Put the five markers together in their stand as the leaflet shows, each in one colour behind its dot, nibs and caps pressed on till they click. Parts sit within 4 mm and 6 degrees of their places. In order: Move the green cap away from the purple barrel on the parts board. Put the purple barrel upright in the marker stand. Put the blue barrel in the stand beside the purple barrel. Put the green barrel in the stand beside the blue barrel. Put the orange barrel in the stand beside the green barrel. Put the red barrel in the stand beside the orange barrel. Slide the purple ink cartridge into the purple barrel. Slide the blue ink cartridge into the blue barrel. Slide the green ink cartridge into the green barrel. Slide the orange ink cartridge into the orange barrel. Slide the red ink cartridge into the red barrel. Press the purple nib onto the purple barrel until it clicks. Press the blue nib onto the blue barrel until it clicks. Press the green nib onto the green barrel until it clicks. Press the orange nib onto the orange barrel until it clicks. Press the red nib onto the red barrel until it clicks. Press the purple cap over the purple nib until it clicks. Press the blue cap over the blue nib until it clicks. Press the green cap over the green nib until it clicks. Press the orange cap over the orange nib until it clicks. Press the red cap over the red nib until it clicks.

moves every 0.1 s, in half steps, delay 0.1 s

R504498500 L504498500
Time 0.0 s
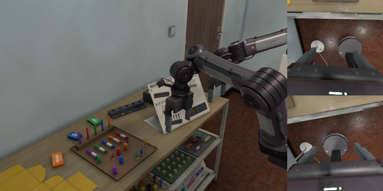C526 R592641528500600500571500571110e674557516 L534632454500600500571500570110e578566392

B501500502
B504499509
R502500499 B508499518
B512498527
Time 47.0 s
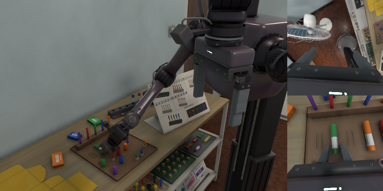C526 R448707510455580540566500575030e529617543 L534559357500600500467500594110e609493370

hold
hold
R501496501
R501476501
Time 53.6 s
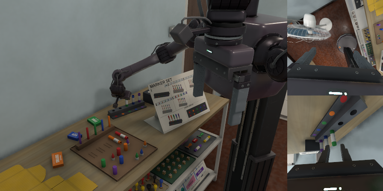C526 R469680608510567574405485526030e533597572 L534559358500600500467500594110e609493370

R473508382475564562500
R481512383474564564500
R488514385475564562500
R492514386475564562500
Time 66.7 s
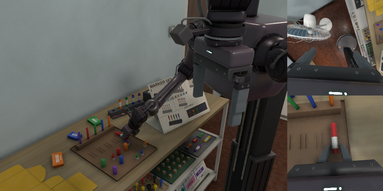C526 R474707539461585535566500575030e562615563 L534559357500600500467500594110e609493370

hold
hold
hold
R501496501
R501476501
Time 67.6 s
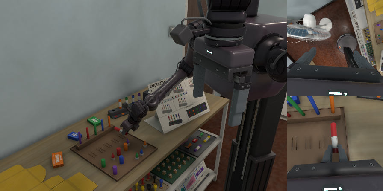C526 R473694540462586535563497578016e565612567 L534559357500600500467500594110e609493370

R447400537526458463500
R436418549532448455500
R437440556535442450500
R441458563537440448500
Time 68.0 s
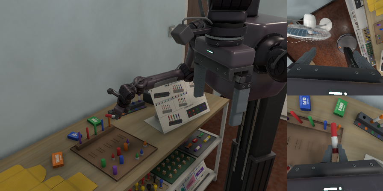C526 R463676547472587540535471589016e561618559 L534559357500600500467500594110e609493370

R450470567537438448500
R461480570537438448500
R468488572537438448500
R476494575537438448500
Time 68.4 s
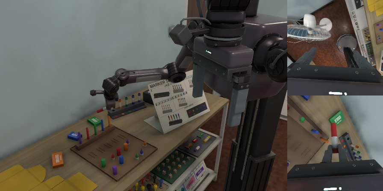C526 R451669561484583554475444579016e543615557 L534559357500600500467500594110e609493370

R483498577537440448500
R491504580534440448500
R498508582534438448500
R508512584535438450500
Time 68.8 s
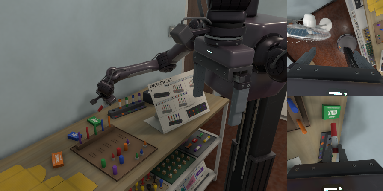C526 R446669579486571569423448538016e531603565 L534559357500600500467500594110e609493370

R516516587535440450500
R525520588535442450500
R527524581531446454500
R521530556522460467500
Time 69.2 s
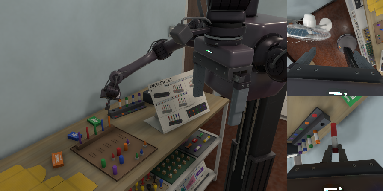C526 R449674601476556579403485481016e528586576 L534559358500600500467500594110e609493370

R515530532512476481500
R509518510506490492500
hold
hold
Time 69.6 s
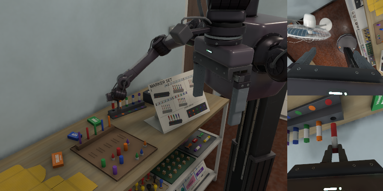C526 R451679607471553580406500465016e528585577 L534559358500600500467500594110e609493370

hold
hold
hold
R504496499
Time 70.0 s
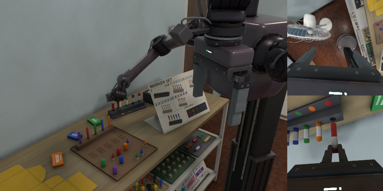C526 R451679607471553580406500465016e528585577 L534559358500600500467500594110e609493370

hold
hold
R503498497
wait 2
R504500499
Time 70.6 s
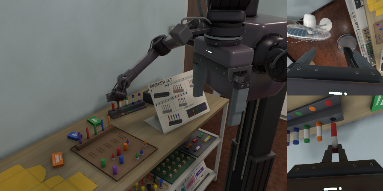C526 R452679607471553580406500465016e528585577 L534559358500600500467500594110e609493370

R504504496
R503508495
R502508496
R503508497
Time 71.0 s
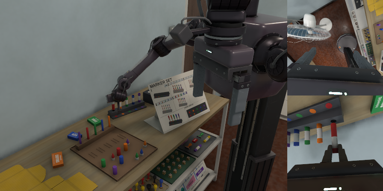C526 R452681606471553580406500465016e528586576 L534559358500600500467500594110e609493370

R503508497
R503508497
R503508500
R503508500
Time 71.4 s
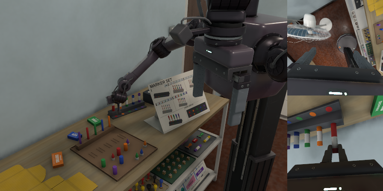C526 R452683606471553580406500465016e527588575 L534559358500600500467500594110e609493370

hold
hold
R503500500
R503510500
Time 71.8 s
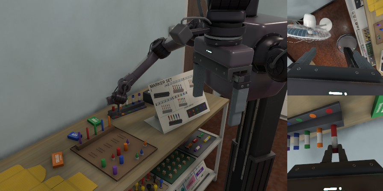C526 R452684606470553580406500465016e527589574 L534559358500600500467500594110e609493370

R503518500
R503520500
R503518500500498500514
hold
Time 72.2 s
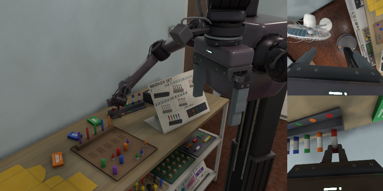C526 R452688606470553580406500465016e526591572 L534559357500600500467500594110e609493370

R503500500
hold
hold
hold
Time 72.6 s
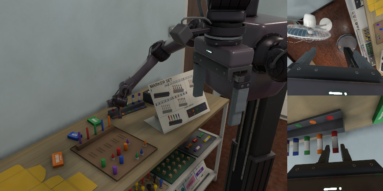C526 R452689607470553579406500465030e526592572 L534559358500600500467500594110e609493370

R503494495
R507476483
R510454467499504501500
R502442439484520509500
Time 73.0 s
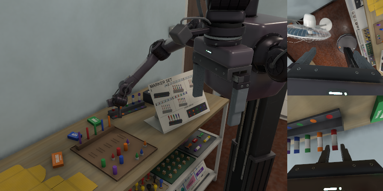C526 R453685603471553579406499466030e527589574 L534559358500600500467500594110e609493370

R488442412468538518493
R473454392456552523500
R467472382450560526500
R463484375447564528500
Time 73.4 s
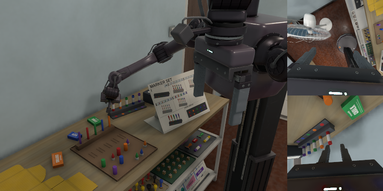C526 R448675584484569570402481497023e528594571 L534559358500600500467500594110e609493370

R456490370446564530500
R449492371444566531500
R445494369444566531500
R439496372444566531500
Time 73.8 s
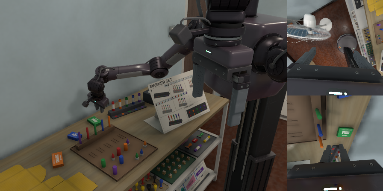C526 R437674556494591540421471554023e522607551 L534559357500600500467500594110e609493370

R433498375444564531500
R429502381446562530500
R429506391450558528500
R449516425463542522500
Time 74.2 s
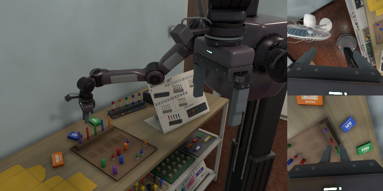C526 R422674529485599505463490592023e516609536 L534559357500600500467500594110e609493370

R471526462481522515500
R488520487494510508500
R499506499498502504500
hold
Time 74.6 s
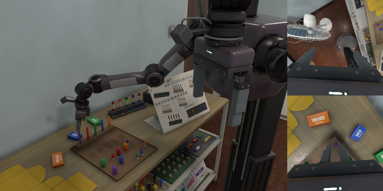C526 R416679520476597495479500598023e515610531 L534559357500600500467500594110e610493370

hold
hold
hold
R503508503
R501518504
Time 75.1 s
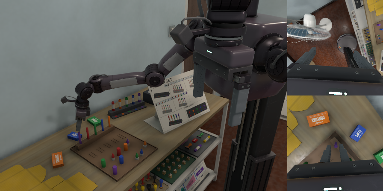C526 R416679520476597495479500598023e515610532 L534559357500600500467500594110e609493370

R503522503
R503522500
R503518500
R503508500500502500476
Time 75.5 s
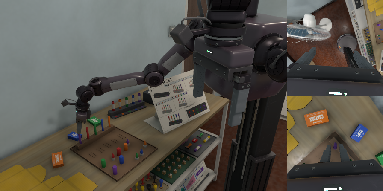C526 R416684521476597495479500598023e515609531 L534559357500600500467500594110e609493370

R504502502
hold
hold
hold
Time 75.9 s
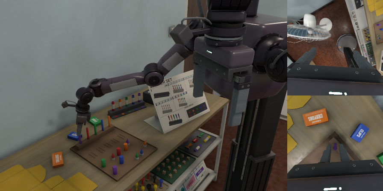C526 R416685521476597495480500598022e514609531 L534559357500600500467500594110e609493370

hold
hold
hold
R503496500
R503482500
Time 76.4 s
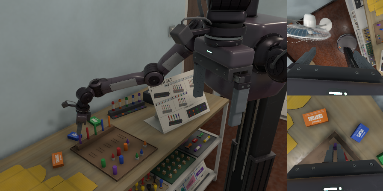C526 R416685521476597495480500598009e514609531 L534559357500600500467500594110e609493370

R503466500
R504456499
R504448502
R505434509500502500500
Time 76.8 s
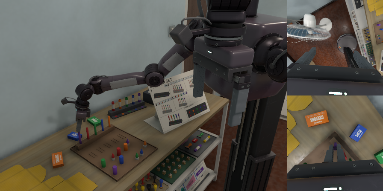C526 R416679521476597495480500598009e515610532 L534559357500600500467500594110e609493370

R506420522500508500500
R511412549500518500500
R520410579500526500500
R527424602499534499500
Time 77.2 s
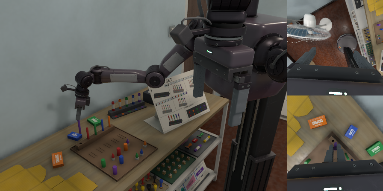C526 R417661529475597498489500599009e517612531 L534559357500600500467500594110e609493370

R532440614499540499500
R540456620500544500500
R546468623501548499500
R551476623501548499500
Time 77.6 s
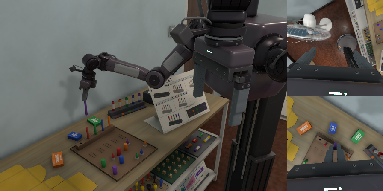C526 R424649550475597503515501599009e519613532 L534559357500600500467500594110e609493370

R557482621500548500500
R563488618500548500500e519502536
R569492616501548499500e522502539
R573498612500550500500e526504538
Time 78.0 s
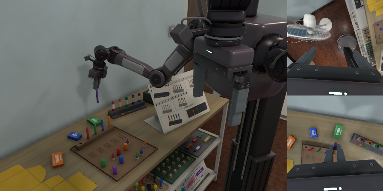C526 R436646577478597512550501587009e523614538 L534559357500600500467500594110e609493370

R578502608500550500500
R584506602501548499500
R589508600501548499500
R593510594501548501500
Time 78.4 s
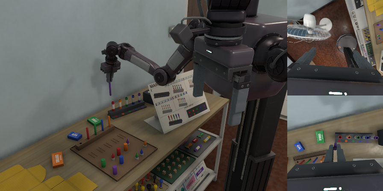C526 R452647602485597519579500562009e530616546 L534559358500600500467500594110e609493370

R597514590501546501500
R600518585501546499500
R602520581501546499500
R601522574500544500500
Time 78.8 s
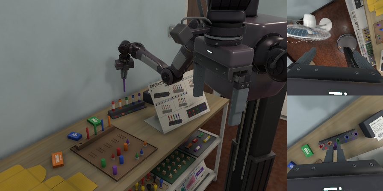C526 R476651625494597524597500525009e543618553 L534559358500600500467500594110e609493370

R596526562500538500500
R569530541501526499500
R540530521501514499500
R518518508500506500500
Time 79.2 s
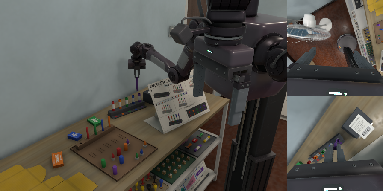C526 R493657637500597524600500501009e550618556 L534559358500600500467500594110e609493370

R506506500500502500500
hold
hold
hold
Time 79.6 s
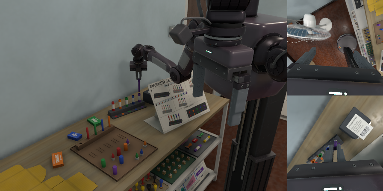C526 R494659637500597525600500499009e550618556 L534559358500600500467500594110e609493370

R503502497
R502506496
R502510496
R501510499
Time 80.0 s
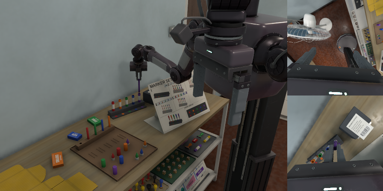C526 R494660637500597525600500499009e551618556 L534559358500600500467500594110e609493370

R503508500
R503508500
R504508499
hold
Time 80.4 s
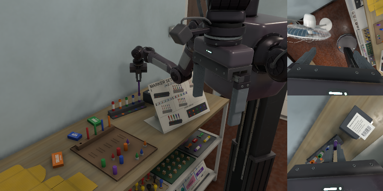C526 R494663637500597525600500499009e552618556 L534559358500600500467500594110e609493370

hold
R501500499
R501512499
R501526499
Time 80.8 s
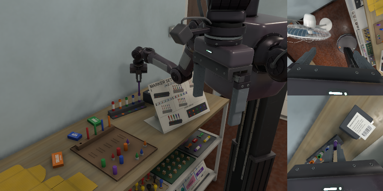C526 R494664637500597525600500499009e552618557 L534559358500600500467500594110e609493370

R501544499
R501558499e512494513
R503560500
R503556500
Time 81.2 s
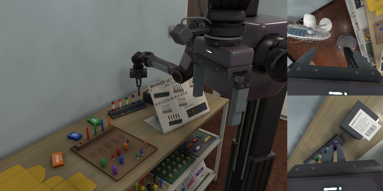C526 R494675637501597525600499499009e554617559 L534559358500600500467500594110e609493370

R501542499
R501526499501500501515
R503510497
hold
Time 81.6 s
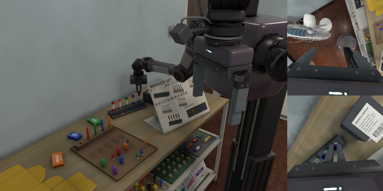C526 R494683637500597525600500499009e554617560 L534559358500600500467500594110e609493370

R501498499
hold
hold
R501494499
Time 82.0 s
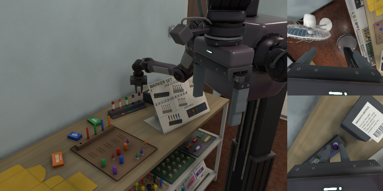C526 R494684637500597525600500499024e555617560 L534559358500600500467500594110e609493370

R499474496500498500500
R489456485500492500500
R458460459500476500500
R427474431499460499500
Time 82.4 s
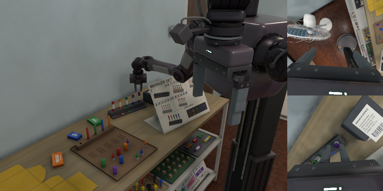C526 R491678635499597525600500504024e554618557 L534559358500600500467500594110e609493370

R413484412499452499500
R413488406499448499500
R419492401499446499500
R424494397497446500500
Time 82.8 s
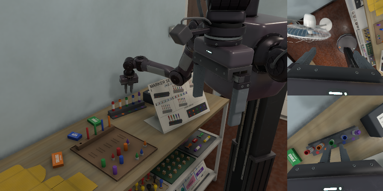C526 R472675616491597522591499541024e548620552 L534559357500600500467500594110e609493370

R428494393497446500500
R433494389499446499500e473502479
R440496385499448499500e474500480
R444498384497448500500
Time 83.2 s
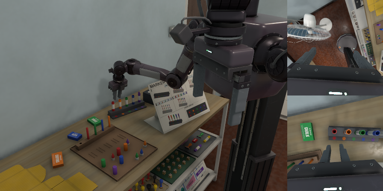C526 R458674595485597517571498571024e544621548 L534559358500600500467500594110e609493370

R451502380497446500500
R456502379497446500500
R464504382497450500500
R472508391499456499500
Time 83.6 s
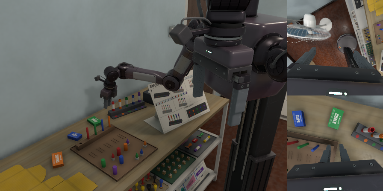C526 R445675565480598508532499595024e538622540 L534559357500600500467500594110e609493370

R483518424499468499500
R493524456497482500500
R500516482499492501500
hold
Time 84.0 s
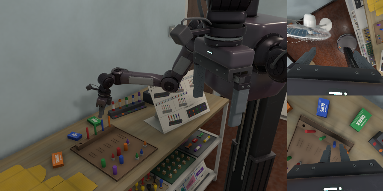C526 R441679550480598503512500599024e537621539 L534559357500600500467500594110e609493370

R503498503
hold
hold
hold
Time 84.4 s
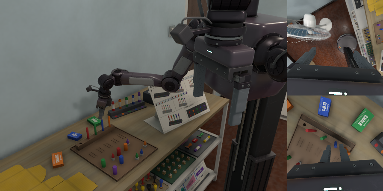C526 R441679550480598503511500599024e537621539 L534559357500600500467500594110e609493370

R501498501
hold
R501498501
hold
